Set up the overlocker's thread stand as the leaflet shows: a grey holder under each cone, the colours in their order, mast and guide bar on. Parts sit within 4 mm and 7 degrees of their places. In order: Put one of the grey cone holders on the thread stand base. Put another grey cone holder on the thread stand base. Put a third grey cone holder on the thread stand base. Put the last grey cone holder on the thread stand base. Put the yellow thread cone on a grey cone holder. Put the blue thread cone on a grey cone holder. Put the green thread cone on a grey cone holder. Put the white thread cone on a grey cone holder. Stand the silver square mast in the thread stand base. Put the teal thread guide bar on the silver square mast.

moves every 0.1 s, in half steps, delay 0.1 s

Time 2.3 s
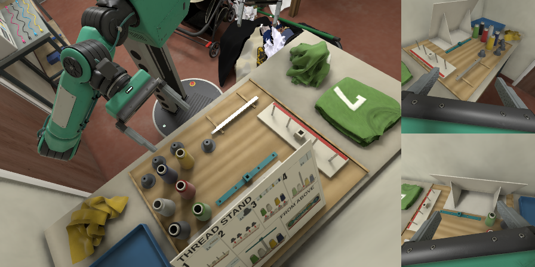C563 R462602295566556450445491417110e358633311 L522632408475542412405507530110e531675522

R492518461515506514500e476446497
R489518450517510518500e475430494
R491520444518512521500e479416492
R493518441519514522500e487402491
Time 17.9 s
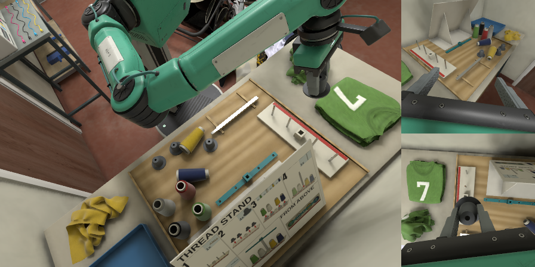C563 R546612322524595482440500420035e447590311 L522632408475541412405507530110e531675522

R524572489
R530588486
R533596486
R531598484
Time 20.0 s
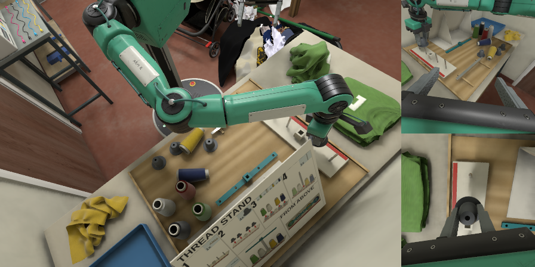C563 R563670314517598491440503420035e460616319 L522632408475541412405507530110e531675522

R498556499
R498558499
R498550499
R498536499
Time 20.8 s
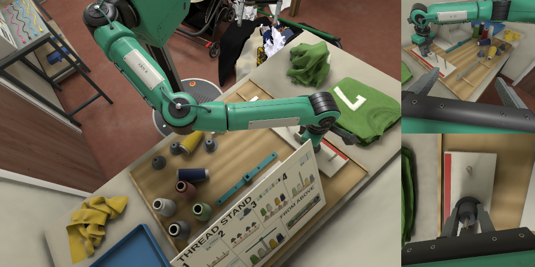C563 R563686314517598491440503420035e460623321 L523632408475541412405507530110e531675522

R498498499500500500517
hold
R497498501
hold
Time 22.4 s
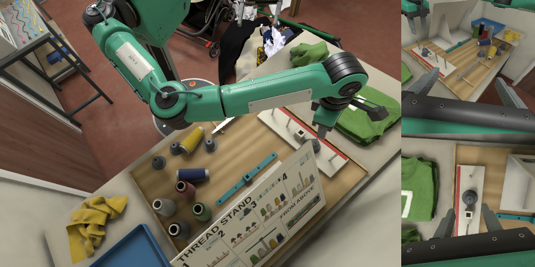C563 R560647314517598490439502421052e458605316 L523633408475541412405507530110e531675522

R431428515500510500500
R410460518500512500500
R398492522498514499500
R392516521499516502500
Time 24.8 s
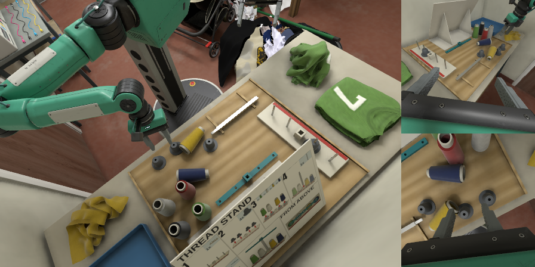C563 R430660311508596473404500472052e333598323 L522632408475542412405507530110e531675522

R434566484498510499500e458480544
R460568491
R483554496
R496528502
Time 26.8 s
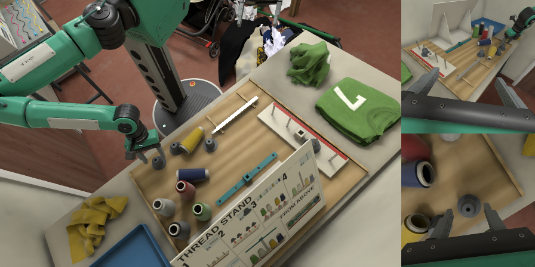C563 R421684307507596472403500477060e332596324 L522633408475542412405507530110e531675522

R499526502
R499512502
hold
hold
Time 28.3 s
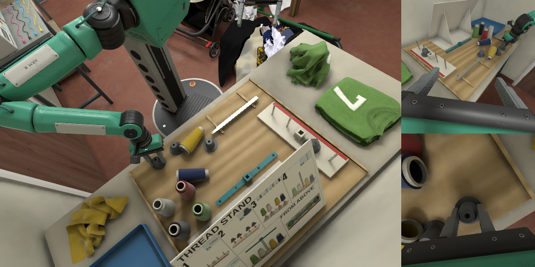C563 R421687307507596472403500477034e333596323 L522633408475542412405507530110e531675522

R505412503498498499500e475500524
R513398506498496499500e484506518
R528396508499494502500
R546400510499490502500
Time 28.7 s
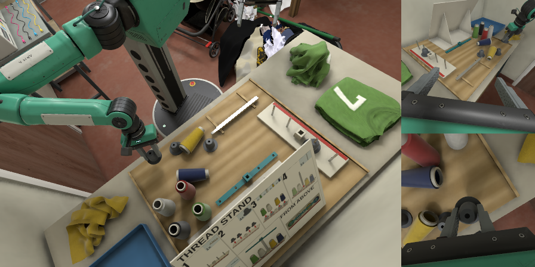C563 R423669308508596472403500475034e328596327 L522632408475541412405507530110e531675522

R567418514500486500500
R587438520500482500500
R601462524500478500500
R607482526500476500500
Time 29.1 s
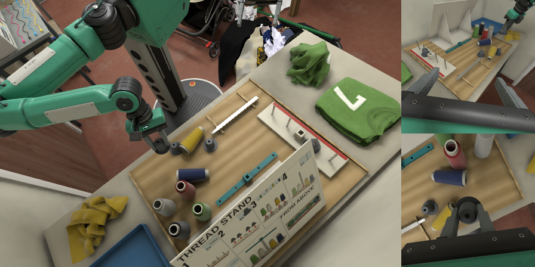C563 R442653311511596473407500462034e343601315 L522632408475542412405507530110e531675522

R608500529500476500500
R608508529500476500500
R608512529500476500500
R609512527498478499500e616520463
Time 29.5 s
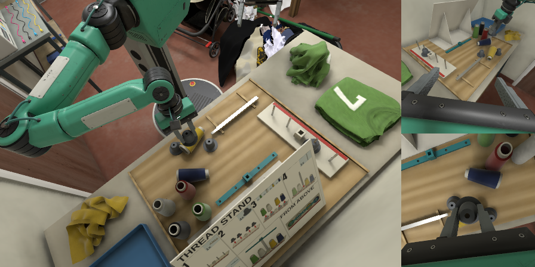C563 R465655316515596476416500446034e368607302 L522632408475542412405507530110e531674522

R606512527498478499500e613514472
R606510527499476497500
R608510529499476497500
R608510529500476500500
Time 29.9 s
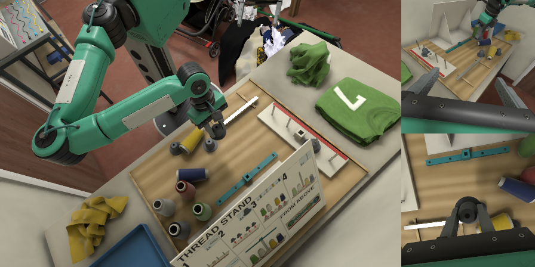C563 R489658322519596479426500433034e393610298 L522632408475542412405507530110e531674522

R609508527500476500500
R609508527499476497500
R606508527499476497500
R606508527498476499500
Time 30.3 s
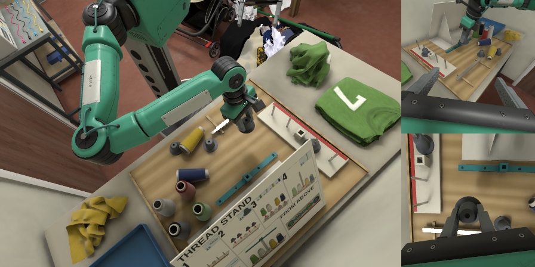C563 R513660327522596483439500420034e415614299 L523633408475542412405507530110e531674522

R609506527498476499500e599502523
R607504526501478498500
R603502525501478498500
R592504523499480497500
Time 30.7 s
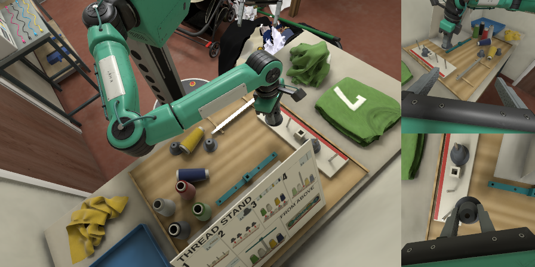C563 R536662333525596487454500411034e436614305 L523633408475542412405507530110e531675522

R566510516499486497500
R537516509499492497500
R512512500
hold
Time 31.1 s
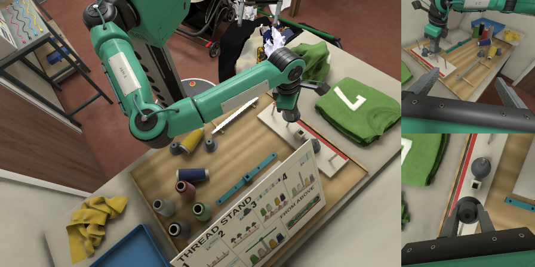C563 R546665335526596489460500408034e444616309 L523633408475541412405507530110e531675522

R497498501500500500500
hold
R499500502
R500506500502500501500
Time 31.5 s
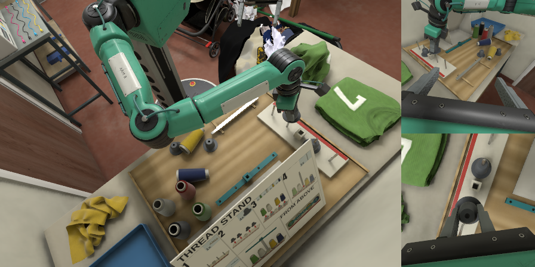C563 R546665335526596489460500408034e444616309 L523632408475541412405507530110e531675522

R500512500
R499516502502500501500
R499518502
R499524502
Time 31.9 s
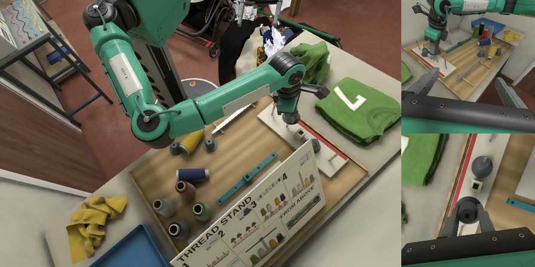C563 R546669335525596490461501408034e444618309 L523633408475541412405507530110e531675522

R497532501
R497544501
R497552501
R499550502
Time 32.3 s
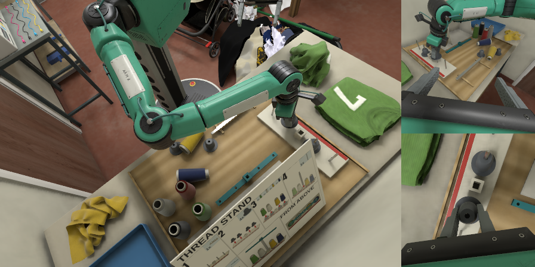C563 R546678335525596490460501408034e444622310 L523632408475541412405507530110e531675522

R499542502
R497530501
R497520501
R499508502
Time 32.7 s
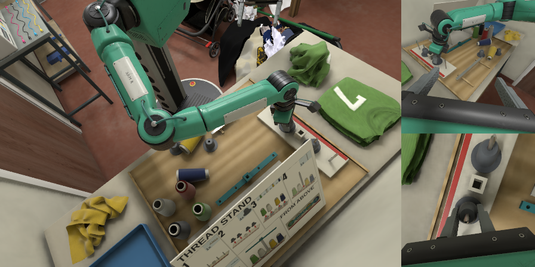C563 R546685335525596490460501408034e444626311 L523632408475541412405507530110e531675522

hold
hold
hold
R497500501500500500518
hold
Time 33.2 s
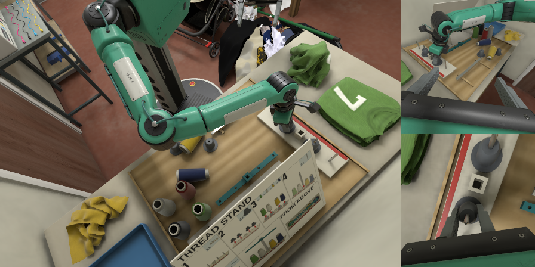C563 R546686335525596489460500408035e444626311 L523632408475541412405507530110e531675522

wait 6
R497498501
hold
hold
hold
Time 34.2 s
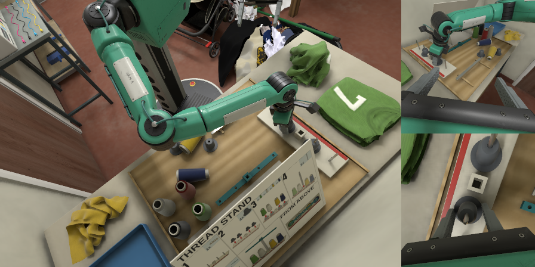C563 R546686335525596490460500408052e444626311 L523632408475541412405507530110e531675522

R497472501
R496442500
R485416502
R468410506e480458483
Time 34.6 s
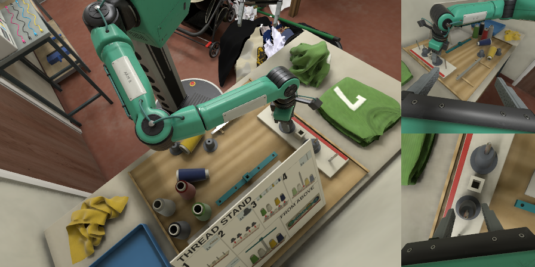C563 R545676335525596490460500408052e443621309 L523633408475541412405507530110e531675522

R442422506e461460475
R417444507
R402476508
R395498509
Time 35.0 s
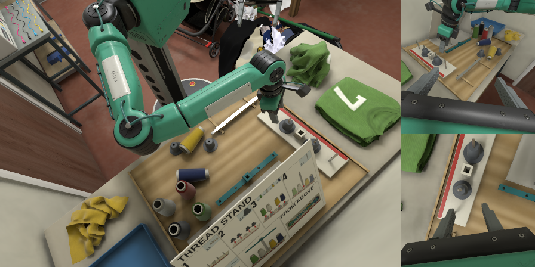C563 R529663336526596489460500408052e430615303 L522632408475541412405507530110e531675522

R392514509
R393518508500498500500
R392522505
R392520502
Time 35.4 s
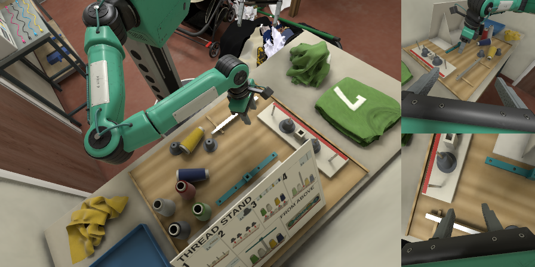C563 R506667337527596489461500408052e410616299 L523632408475541412405507530110e531675522

R391518499e402488494
R393516496
R395516490
R394516487
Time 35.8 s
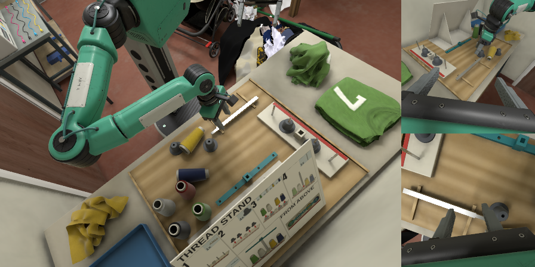C563 R483671336526596489461500408052e387614299 L522632408475541412405507530110e531675522

R395512483
R397510479500500500500
R397508475
R400508471
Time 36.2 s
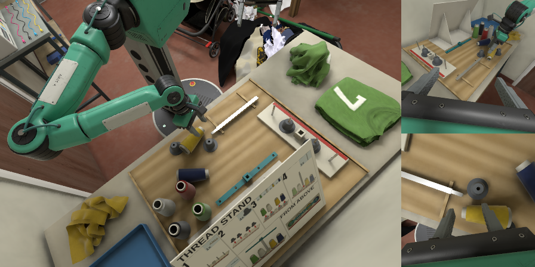C563 R461674331527596489461500408052e360607306 L522632408475541412405507530110e531675522

R401506465500500500500
R408504462
R424502466
R447500475
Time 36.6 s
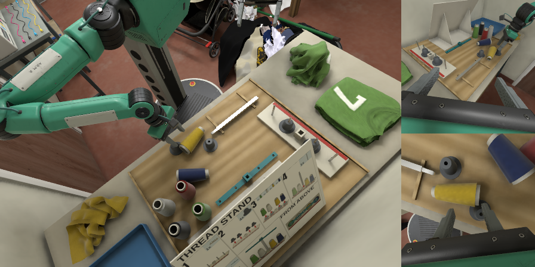C563 R442675323527596489461500408052e338597319 L522632408475541412405507530110e531675522

R473500487500500500500
R491500496
hold
hold
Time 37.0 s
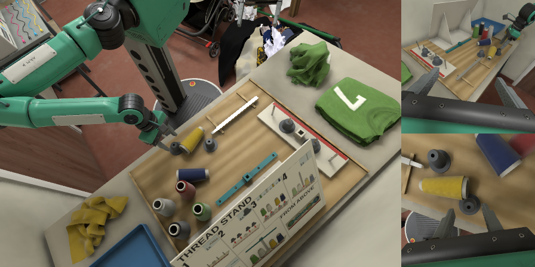C563 R438676321527596489461500408052e334595322 L522633408475542412405507530110e531675522

hold
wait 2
R502498504
hold
hold
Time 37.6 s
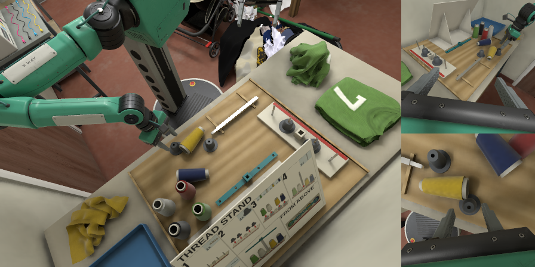C563 R438676322527596489461500408052e335595321 L522632408475542412405507530110e531675522

R498496503
hold
R499508502500500500507
R499528502
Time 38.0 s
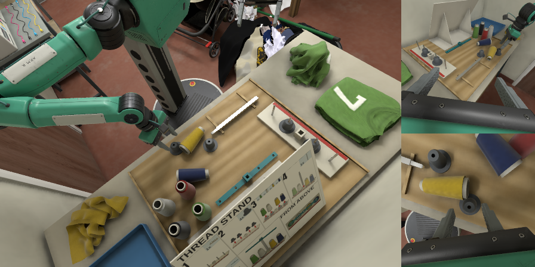C563 R438676322527596489461500408053e335595321 L522632408475542412405507530110e531675522

R500542500
R503548499
R503544499
R502532501
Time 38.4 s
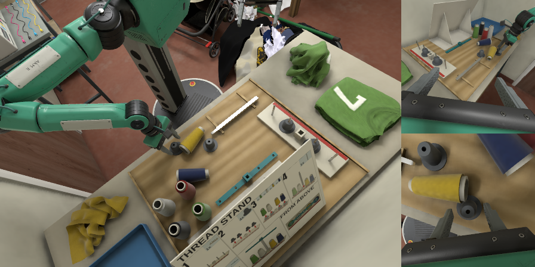C563 R439686321527596489461500408059e339597318 L522633408475542412405507530110e531675522

R499518502
R500506504
hold
hold
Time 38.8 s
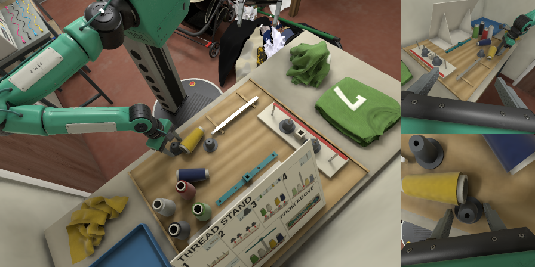C563 R439689321527596489461500408059e340598317 L522632408475542412405507530110e531675522

hold
R499498502500500500460
R499498502500500500460
R499498502500500500460
R499498502500500500490
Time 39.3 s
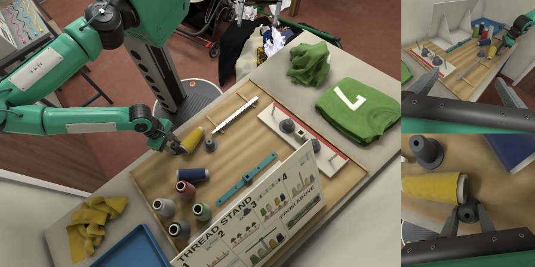C563 R439689321527596489461500408034e340598317 L522632408475542412405507530110e531675522

R499496502498500499490
R499496502498500499490
R500498504
hold
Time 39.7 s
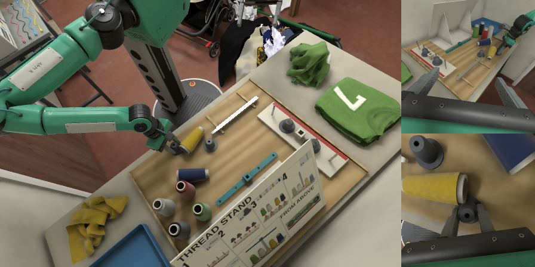C563 R439689321527596489461500408034e340598317 L522632408475542412405507530110e531675522

hold
R499498502
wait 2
R499470502
R499438502e479496518
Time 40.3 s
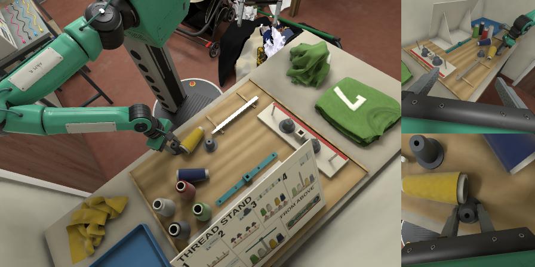C563 R439688321527596489461500408034e339597318 L522632408475542412405507530110e531675522

R502410504e472496522
R505394503e475496520
R511390505e486502510
R522390507
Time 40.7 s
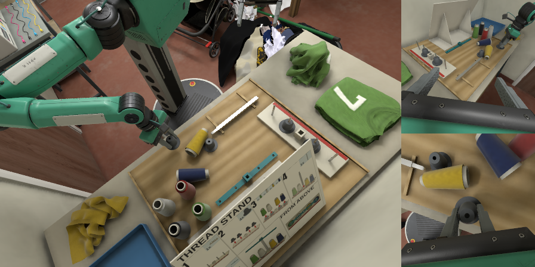C563 R439668321527595488461500408034e334596322 L522632408475541412405507530110e530674522

R537396512
R554406516499498502500
R576426522
R593448529
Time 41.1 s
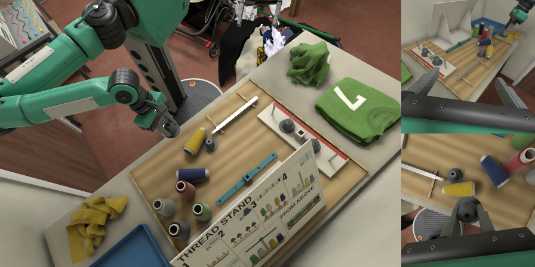C563 R449647324527596489462500408034e345600313 L522632408475542412405507530110e530674522

R603470533500498500500
R606484535
R606492535
R607494533498498499500
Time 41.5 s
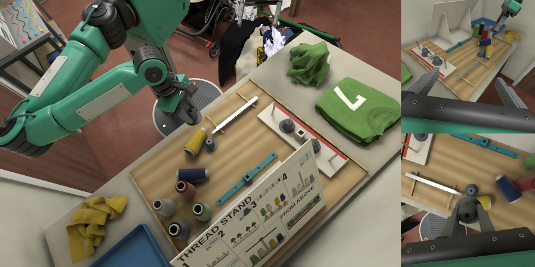C563 R471642330527596489463500407034e375606300 L523633408475542412405507530110e530674522

R608496536e637512479
R608498536e631508489
R606498535499498497500
R604500534
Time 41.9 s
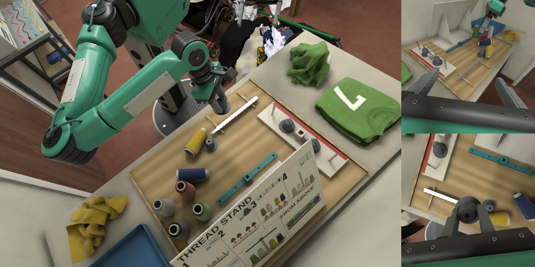C563 R494642337527596489464500407034e404609298 L523633408475542412405507530110e530674522

R605498532498498499500
R607502533
R604514534
R597530531499498497500
